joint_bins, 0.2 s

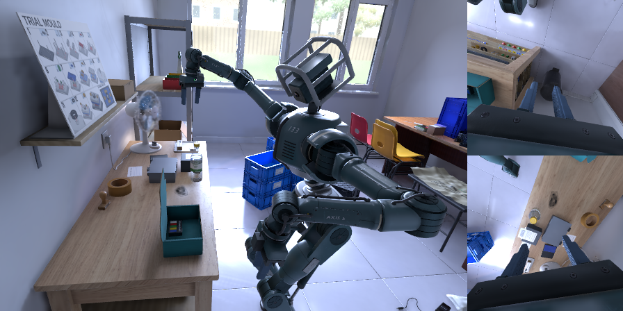R joints 135 45 -110 74 -68 108 -99, 489 -331 438, 8 -4 -100, 81 58 4, 67. L joints 91 103 -94 121 90 -76 18, 331 441 153, 18 -9 -98, 1 100 -9, 30. Torso joints 359. Base. Camera 524 962 703, -18 -91 -38, -98 17 6

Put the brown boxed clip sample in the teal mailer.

135 142 119 121 122 133 128 149 128 128 128 128 128 128 128 70 128 128 128 128
